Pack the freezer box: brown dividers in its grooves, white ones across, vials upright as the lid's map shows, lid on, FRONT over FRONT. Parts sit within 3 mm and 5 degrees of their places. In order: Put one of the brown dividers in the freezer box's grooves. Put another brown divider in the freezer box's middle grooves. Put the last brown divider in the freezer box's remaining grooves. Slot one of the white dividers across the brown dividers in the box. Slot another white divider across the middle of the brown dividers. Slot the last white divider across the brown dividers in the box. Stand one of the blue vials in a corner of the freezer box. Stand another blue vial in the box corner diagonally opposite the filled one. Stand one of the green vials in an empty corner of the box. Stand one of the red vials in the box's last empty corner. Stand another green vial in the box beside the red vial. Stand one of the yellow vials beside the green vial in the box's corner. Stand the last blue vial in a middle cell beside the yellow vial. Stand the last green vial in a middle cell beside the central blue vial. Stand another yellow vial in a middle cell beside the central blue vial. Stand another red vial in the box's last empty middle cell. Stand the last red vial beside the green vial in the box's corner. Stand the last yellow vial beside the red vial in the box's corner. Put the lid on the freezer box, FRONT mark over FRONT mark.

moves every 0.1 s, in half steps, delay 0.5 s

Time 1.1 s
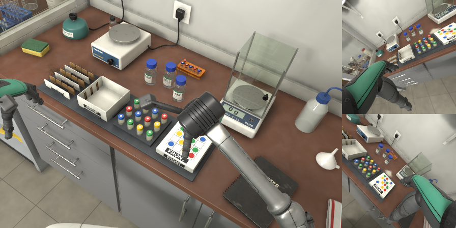C549 R522638353500600499530501595096t515488623i521606624m504606625r487607622l472604602e571627277 L420642365500600500470500405096t515512623i521394624m504394625r487393622l472396602e363655311

hold
B502502500
B507507500
R499500502 L499500502 B514515500
B521522500
B527528500
B531533500
B535537500
B537539500
B538540500
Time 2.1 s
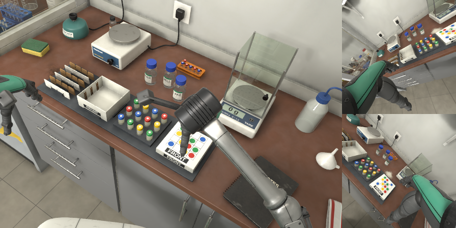C549 R520637357500600500530500595096t515488623i521606624m504606625r487607622l472604602e569627281 L418641369500600501470501405096t515512623i521394624m504394625r487393622l472396602e361655315

B537539500
B535537500
B532533500
B527528500
B521522500
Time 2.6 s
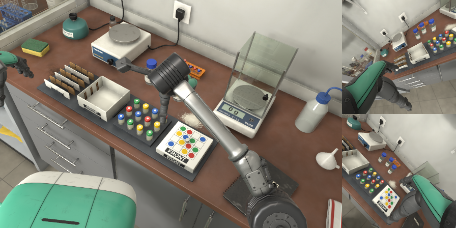C549 R506638383500600499530501595096t515488623i521606624m504606625r487607622l472604602e554627307 L403642395500600500470500405096t515512623i521394624m504394625r487393622l472396602e347655341

B514516500
B508509500
hold
hold
hold
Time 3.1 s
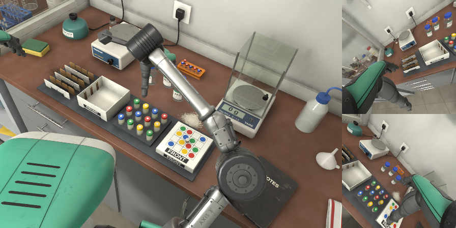C549 R495638402500600499530501595096t515488623i521606624m504606625r487607622l472604602e545627324 L393642414500600500470500405096t515512623i521394624m504394625r487393622l472396602e337655358

hold
hold
hold
Li499500500m500508500r500503501
Li497500500m500530494r500525500l501510505
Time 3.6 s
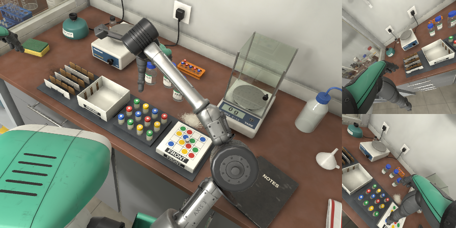C549 R493638405500600499530501595096t515488623i521606624m504606625r487607622l472604602e542627329 L391642417500600500470500405096t515512623i521394624m504394625r487393622l472396602e334655363

Li495500500m501553474r501555484l504540505
Li495500500m502550454r502558458l507562483
Lm502528458r502536447l506550456
Lm501508476l503522457
Ll500502478
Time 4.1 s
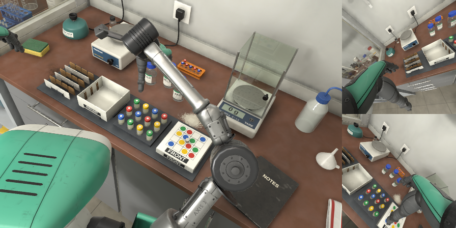C549 R493638405500600499530501595096t515488623i521606624m504606625r487607622l472604602e542627329 L391642417500600500470500405096t515512623i520394624m504400625r487396622l472396602e334655363

Lr500500496l501500494
Ll501500498
Ll501500498
Ll500500498
Ll500500498
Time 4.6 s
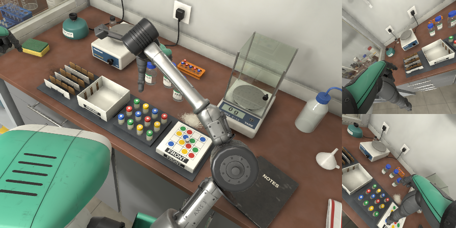C549 R493638405500600499530501595096t515488623i521606624m504606625r487607622l472604602e542627329 L391642417500600500470500405072t515512623i515395624m506456575r490460568l479462565e334655363

hold
hold
Ll500499499
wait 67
R512500491 L503508506500502500500t500495502i500511502
R529502482 L509520517500506500500t500490502i500516502
R555504469 L515536534500508500500t500490501i500515501
R572506458 L520550546503510499500t500488500i500511500
R587506448 L525564558503512499500t500490500i500511500
R595508442 L528572564501514498500t500489500i500511500
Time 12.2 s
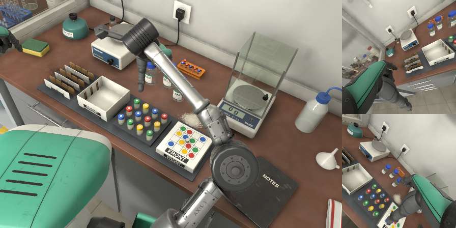C549 R493638405500600499530501595096t515488623i521606624m504606625r487607622l472604602e542627329 L391642417500600500470500405072t515512623i515395624m506456575r490460566l478461560e334655363

R598508441e556540430 L530576568501512498500t500489500i500511500
R600510442e548540428 L530576568503512499500t500490500i500512500
R598508441 L529576567503512499500t500491500i500513500
R598508441 L528576569503512499500t500491500i501513500
R598508441499500497500 L527576566504512498500t500490500i500507500e514506520
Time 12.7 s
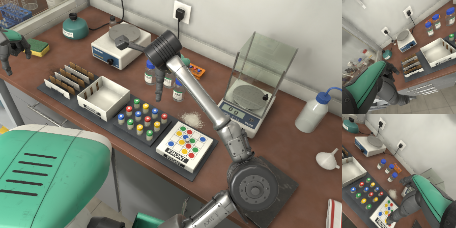C549 R510639395500600500530501595096t515488623i521606624m504606625r487607622l472604602e556635317 L396655428500600501461501408043t515495625i515418626m506456575r490460566l478461560e334659365

R598510441 L525572558504512498500t500489500i500504500e512504516
R599508439 L517560542t500488500
R599508439 L511546525501504498500t501490497i502512496m500500499r500500499l501500499
R598510441 L505530512t500498500i500501500m500501500r501500500l501500500
R593510442 L502520504t499499500m500501500
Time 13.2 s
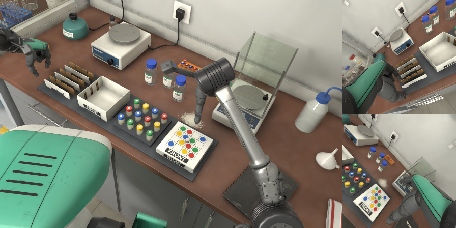C549 R536642380499600500530501595096t515488623i521606624m504606625r487607622l472604602e567647299 L403675446501600502451502413018t515480625i516437626m506456575r490460566l478461560e337662370

R575508453 L500510500
R557504465 L500504500
R539502476 Li500499500r499500500
R526502483
R512500491
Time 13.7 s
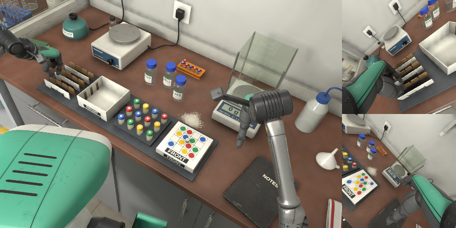C549 R559644367500600500529500596096t515488623i521606624m504606625r487607622l472604602e571657288 L407687454502600502447503415000t516466623i517445624m506456574r490460566l479461559e339663372

hold
R500498500
hold
L500500500
L501506498
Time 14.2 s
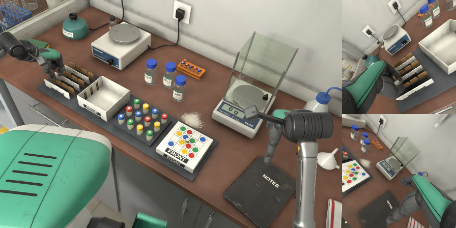C549 R574645358500600500529500596096t515488623i521606624m504606625r487607622l472604602e571662282 L407689454502600502447503415003t515467624i516440626m506457574r490460566l479461560e338664372

L501512498
L500522496
L500526496
L501522498
L500514500
L500508500
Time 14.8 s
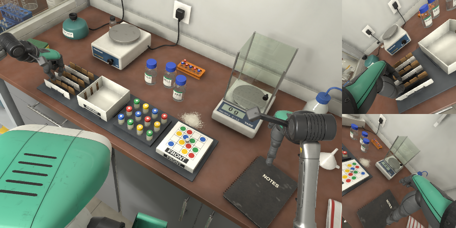C549 R574645358500600500529500596096t515488623i521606624m504606625r487607622l472604602e571662282 L407690454502600503447503415003t515467624i516440626m506457574r490460566l479461560e338664372

hold
hold
hold
hold
hold
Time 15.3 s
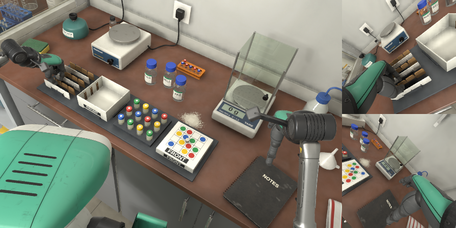C549 R574645358500600500529500596096t515488623i521606624m504606625r487607622l472604602e571662282 L407695454502600502447503415003t515467624i516440626m506457574r490460566l479461560e337666371

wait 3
L499498497500502500500t500495500i500506500
L499498497500504500500
L501498498500504500500t501495500i501507500m500499500
Lt500495500i501505499
Lt500496500
L500500500500498500500t500498499i500504499
Lt501494497i501508497m500500498r500500498l500500498
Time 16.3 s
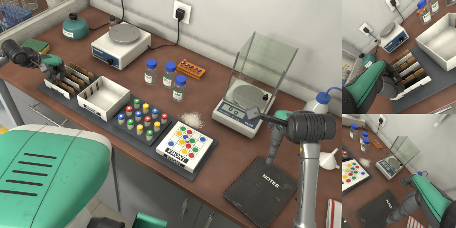C549 R574645358500600500529500596096t515488623i521606624m504606625r487607622l472604602e571662282 L407695454502600502446503416001t515466624i516441626m506457574r490460566l479461560e337666371

L498498499500496500500i502510497m500500497r500500497
L498492499t501493497m500500497l500500497
L498480499m500500497r500500497
L501458498m500500497r500500497l501499498
L504436498t500492498m500500497r500500497l501499498
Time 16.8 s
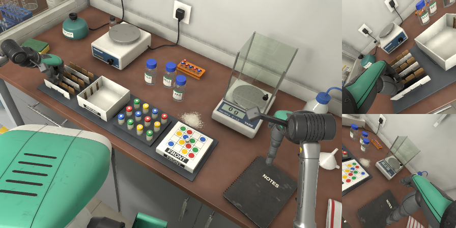C549 R574645358500600500529500596096t515488623i521606624m504606625r487607622l472604602e571662282 L407695453502600503446503416000t515461625i516447626m506456574r490460566l479461560e337666371

L519426488
L539428476502496501500t501492498i500507498m500500497r500499497l500500498
L563452462e522470515
L580480453503494499500m500500497l500499498e520476514
L589498449e522478515
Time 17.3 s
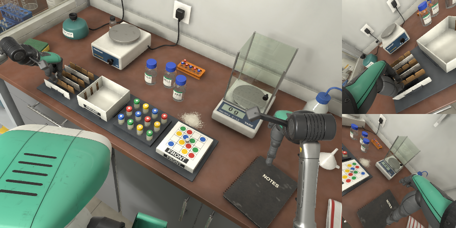C549 R574645358500600500529500596096t515488623i521606624m504606625r487607622l472604602e571662282 L407691453502600503447503415000t515461624i517449626m506456570r490460562l479460556e338665372

L589502449501494498500i501506498r500499499
L589500449501494498500
L584500449503494499500
L567504460501496498500
L548508472501498498500
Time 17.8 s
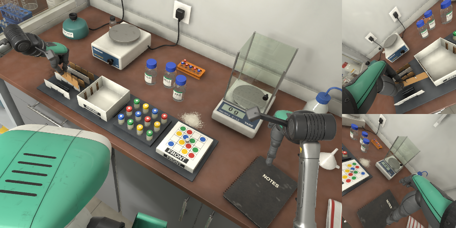C549 R574645358500600500529500596096t515488623i521606624m504606625r487607622l472604602e571662282 L419677447502600504449504414000t515461624i517449625m506456566r490459558l478459553e342658375

L527512485
L513512494
L504508498
hold
hold
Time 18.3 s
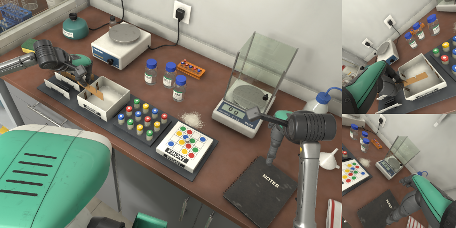C549 R574645358500600500529500596096t515488623i521606624m504606625r487607622l472604602e571662282 L442678434503600506454506412000t515462624i517449625m506456565r490458557l478459552e352653382

hold
hold
hold
hold
hold
hold
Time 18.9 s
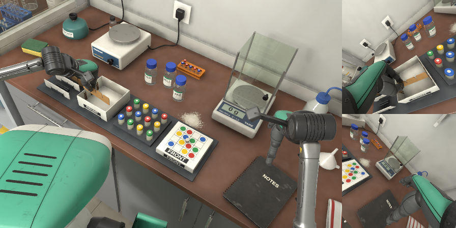C549 R574645358500600500529500596096t515488623i521606624m504606625r487607622l472604602e571662282 L445680432503600506454507412000t515462624i517449625m506456565r490458557l478459552e353654382

L501502498502496497500t503492497i501505498r500499500
L501504498503492495500
L499506497501492494500
L498506499500492496500
L500506500
L500504500501498498500e499496497
L500504500e498496496
L498506499
L500508500
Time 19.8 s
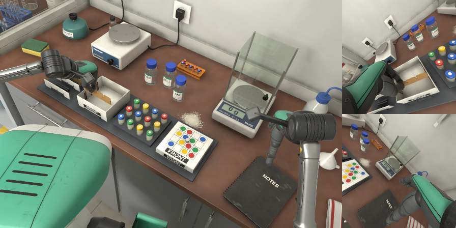C549 R574645358500600500529500596096t515488623i521606624m504606625r487607622l472604602e571662282 L445681432506600507458509410000t516463624i517450625m506456564r490458558l478459552e352654382

L500510500
L500510500
L501512498
L501510498
L498508499
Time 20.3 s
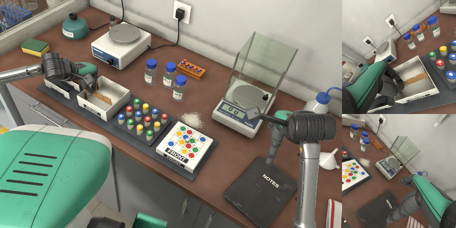C549 R574645358500600500529500596096t515488623i521606624m504606625r487607622l472604602e571662282 L445682432507599508460510409000t516463624i517450625m506456564r490458558l478459552e351654381

hold
L500502500
hold
hold
L500504500497500501500
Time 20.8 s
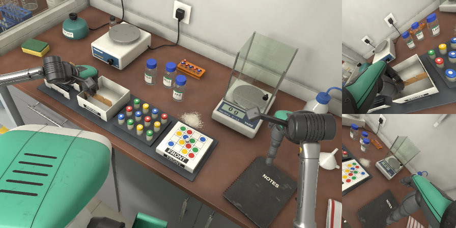C549 R574645358500600500529500596096t515488623i521606624m504606625r487607622l472604602e571662282 L445685432507599508460510409000t516463624i517450625m506456564r490458558l478459552e351655381

L502510501496500502500
L502516501496500502500
L500520500
L498522499
L500522500
L500518500
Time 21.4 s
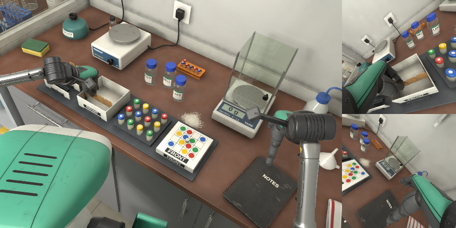C549 R574645358500600500529500596096t515488623i521606624m504606625r487607622l472604602e571662282 L445686432507600507460509409000t516463624i517450625m506456564r490458558l478459552e351656382

L500514500
L500508500
L500504500
L498502499
hold
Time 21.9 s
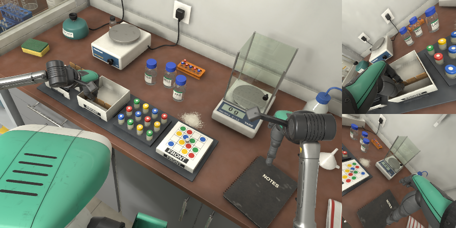C549 R574645358500600500529500596096t515488623i521606624m504606625r487607622l472604602e571662282 L445692432506600505459507409000t516463624i517450625m506456564r490458558l478459552e351657382

hold
hold
L500498500500502500500t501495499i500502500
L500498500500504500500t500501500i500499500
L500500500500504500500i500499500
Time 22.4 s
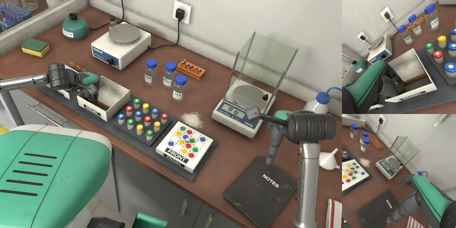C549 R574645358500600500529500596096t515488623i521606624m504606625r487607622l472604602e571662282 L445693432506600505459508409000t516463624i517450625m506456564r490458558l478459552e351658382

L502500501500504500500t500502500
L502496501500504500500t501502500i500499501
L502492501500504500500t500503500i499498501
L500486500t500507500i499490501m500501504r500501502l500501502
L497476501t500505500i499492500m500500506r500502504l500501504
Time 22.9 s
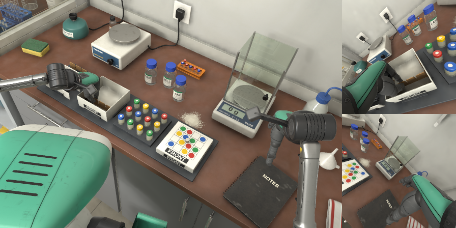C549 R574645358500600500529500596096t515488623i521606624m504606625r487607622l472604602e571662282 L445693432506600505458507410000t515463624i517449625m506456564r490458558l478459552e350658382

L491460508500502500500t500502500m500500506r500502504e499486495
L478450522t500498500m500500505r500502504l500500503e499482493
L457462542499504502500t500496500i500499499r500501503
L438480564498506503500m500500502l500500502
L428494574498506503500r500500502
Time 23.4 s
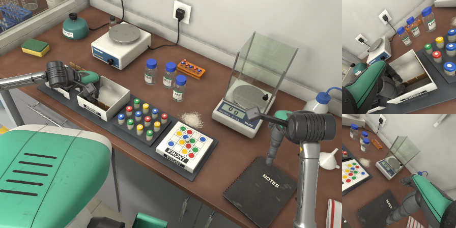C549 R574645358500600500529500596096t515488623i521606624m504606625r487607622l472604602e571662282 L445691432506600505455507411006t515470624i516442627m506457568r490459560l478460554e351658382

L427498576498506503500m500500501r500499502l501501502
L428500574499506502500
L429504572501506503500e497506498
L435520566501504503500e497506498
L446534554501504503500
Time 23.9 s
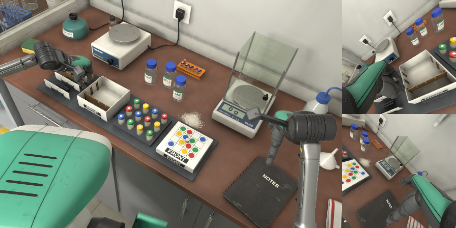C549 R574645358500600500529500596096t515488623i521606624m504606625r487607622l472604602e571662282 L435683443505600504452506412003t515467624i516440625m506456573r490461564l478460558e349657380

L467546534499504502500
L485542514
L496532502
L500520500
L501510498
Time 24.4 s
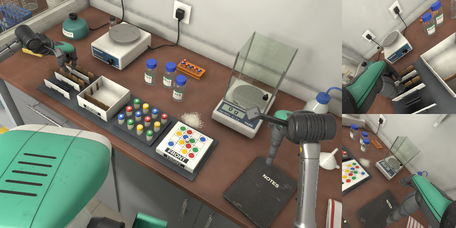C549 R574645358500600500529500596096t515488623i521606624m504606625r487607622l472604602e571662282 L417686461503600503448504415003t515466624i516440625m506457574r490460566l479461560e347659380

L501504498
hold
hold
hold
L500500500500502500500t499495500i500504500
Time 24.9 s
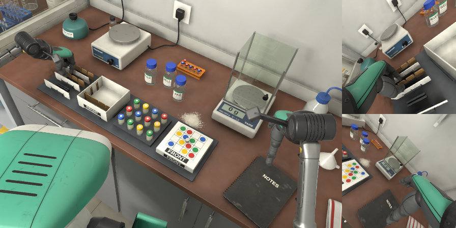C549 R574645358500600500529500596096t515488623i521606624m504606625r487607622l472604602e571662282 L414695464502600502447503415003t515466624i516440625m506457574r490460566l479461560e346663380

L502500501500504500500
L502500501500504500500t500495500i500505500
Lt500495500i500505500
Lt500495500i500505500
L501498498500498500500t500498499i500503499
Lt501494497i501507497m500500498r500500498l500500498
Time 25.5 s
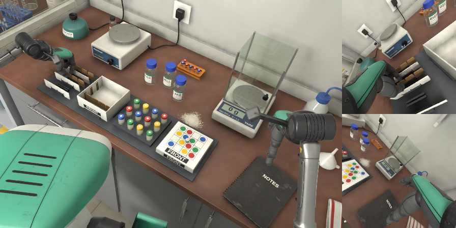C549 R574645358500600500529500596096t515488623i521606624m504606625r487607622l472604602e571662282 L414695464502600502446503416000t515463625i516443625m506457574r490460566l479461560e346663380

L500498500500496500500t501493497i501507497m500500497r500500497
L500492500t501488497i501506498m500500497l500500497
L498480499t501489497m500500497r500500497
L499458497m500500497r500500497l501500498
L503438495t501489497m500500497l501499498
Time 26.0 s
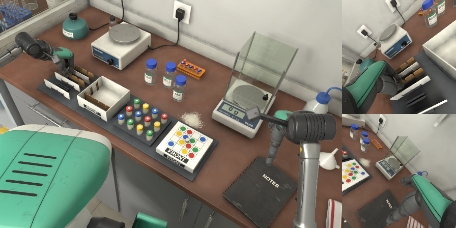C549 R574645358500600500529500596096t515488623i521606624m504606625r487607622l472604602e571662282 L414695464502600502446503416000t515461625i516447626m506457574r490460566l479461559e346663380

L521428484502498501500m500500497r500500497l500499498e515470502
L540432470503496499500
L562456452503494499500m500500497r499499498l500500498
L574482443503492499500
L581498438503492499500
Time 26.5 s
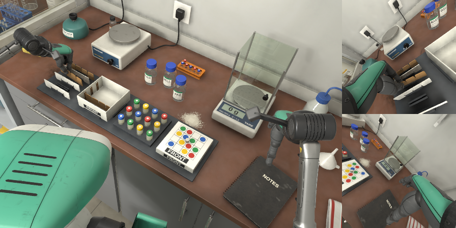C549 R574645358500600500529500596096t515488623i521606624m504606625r487607622l472604602e571662282 L415687464502600502447503415000t515461625i517449625m506456568r491460561l479460555e347661380

L581500438504494498500m500499499r500499499l500499499e517484507
L581500438502494497500e525476509
L578500441502494497500
L563506451501494498500
L545508466501496498500
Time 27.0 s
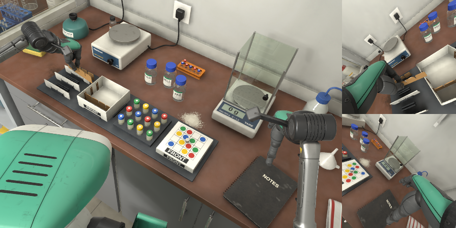C549 R574645358500600500529500596096t515488623i521606624m504606625r487607622l472604602e571662282 L430678452502600505452506413000t515461625i517449625m506456565r490459558l479460553e351656382

L524510482
L510510490
L502508497
L500504500t503488496i501505498r500499500
hold
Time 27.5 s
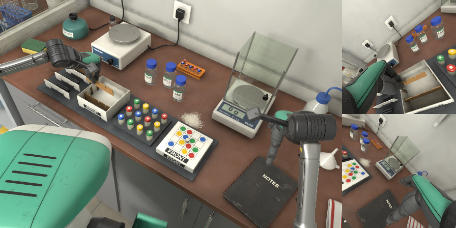C549 R574645358500600500529500596096t515488623i521606624m504606625r487607622l472604602e571662282 L447679440504600507456509411000t515461625i517449625m506455564r490458557l478459552e356652384

L500500500
hold
L498500499502498501500
hold
L500498500500500500500
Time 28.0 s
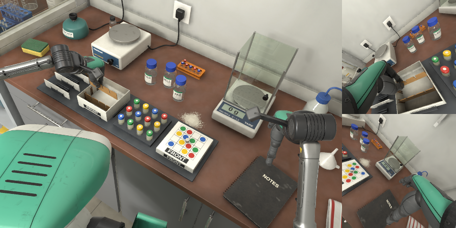C549 R574645358500600500529500596096t515488623i521606624m504606625r487607622l472604602e571662282 L450681438505600507456509411000t515461625i517449625m506455564r490458557l478459552e357652385

hold
hold
hold
L500500500495500501500
L501500503492500502500
L502502504489500503500
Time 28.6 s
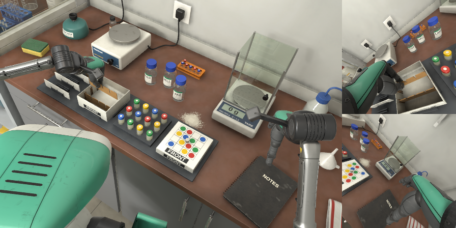C549 R574645358500600500529500596096t515488623i521606624m504606625r487607622l472604602e571662282 L450681438504600508457509410000t515461625i517449625m506455564r490458558l478459552e357652385

L502502504490500501500
L501502503493500501500
L499502502
L498504499499500502500
L500506500
L500508500
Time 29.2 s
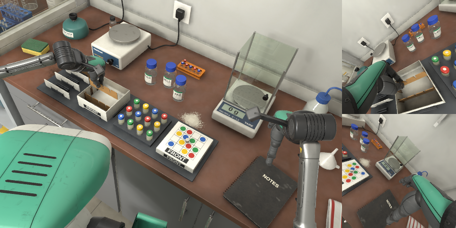C549 R574645358500600500529500596096t515488623i521606624m504606625r487607622l472604602e571662282 L450681439503600501457502410000t515461625i517449625m506455564r490458558l478459552e360651386

L500510500
L498510499
L498510499
L500510500
L500508500
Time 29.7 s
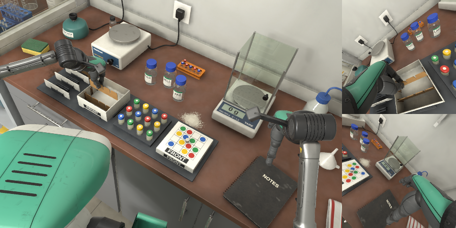C549 R574645358500600500529500596096t515488623i521606624m504606625r487607622l472604602e571662282 L450682439502600499457500410000t515461625i517449625m506455564r490458558l478459552e360652386

L500504500
hold
hold
L498506499
L498512499
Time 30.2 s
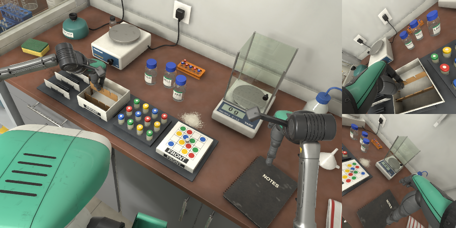C549 R574645358500600500529500596096t515488623i521606624m504606625r487607622l472604602e571662282 L450685439502600499457500410000t515461625i517449625m506455564r490458558l478459552e360653387

L498518499
L500520500e495500497
L501522498
L501520498
L500518500
L497514501
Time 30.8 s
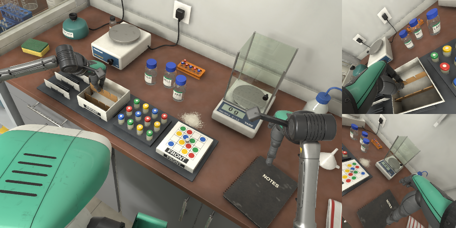C549 R574645358500600500529500596096t515488623i521606624m504606625r487607622l472604602e571662282 L450687439502600499457500410000t515461625i517449625m506455564r490458558l478459552e359654387

L498508499
L500504500
L500502500
hold
hold
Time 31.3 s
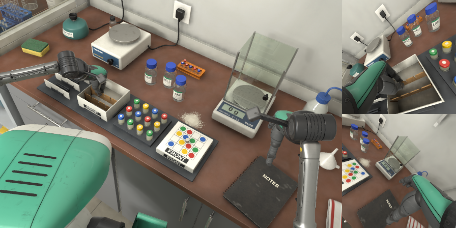C549 R574645358500600500529500596096t515488623i521606624m504606625r487607622l472604602e571662282 L450692439502600499457500410000t515461625i517449625m506455564r490458558l478459552e358655386

hold
L500500500500502500500t501494498i500502499
Lt500501500i500499500
L500500500500504500500
L499498497t500501500i500498501
